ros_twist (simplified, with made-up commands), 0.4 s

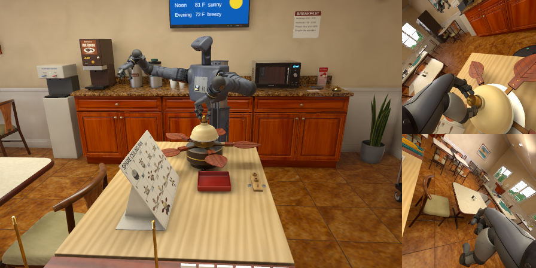R 520 -370 1174, 17 0 -99, 99 1 17, 29, tips 16 16 107, 16 77 108, 6 44 74, -10 40 66, -22 39 59. L 563 395 1037, 0 1 -100, -10 99 1, 25, tips 17 -25 124, 25 -65 125, 7 -65 126, -10 -41 56, -22 -42 51. Base. Camera 1705 1345 1437, -72 -61 -32, -64 76 -1

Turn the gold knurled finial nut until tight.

right_twist: {linear: {x: 0.000, y: 0.000, z: 0.000}, angular: {x: 0.00, y: 0.00, z: 0.00}}
right_gripper: {position: 0.030}
right_thumb: {thumb_x: 0.000, thumb_y: 0.000, thumb_z: 0.000}
right_index: {index_x: 0.000, index_y: 0.000, index_z: 0.000}
right_middle: {middle_x: 0.000, middle_y: 0.000, middle_z: 0.000}
right_ring: {ring_x: 0.000, ring_y: 0.000, ring_z: 0.000}
right_little: {little_x: 0.000, little_y: 0.000, little_z: 0.000}
left_twist: {linear: {x: 0.000, y: -0.001, z: -0.001}, angular: {x: 0.00, y: 0.00, z: 1.99}}
left_gripper: {position: 0.035}
left_thumb: {thumb_x: -0.003, thumb_y: 0.004, thumb_z: 0.000}
left_index: {index_x: -0.002, index_y: -0.016, index_z: 0.000}
left_middle: {middle_x: 0.000, middle_y: -0.014, middle_z: 0.000}
left_ring: {ring_x: 0.001, ring_y: 0.002, ring_z: 0.016}
left_little: {little_x: 0.001, little_y: 0.006, little_z: 0.010}
cmd_vel: {linear: {x: 0.000, y: 0.000}, angular: {z: 0.000}}
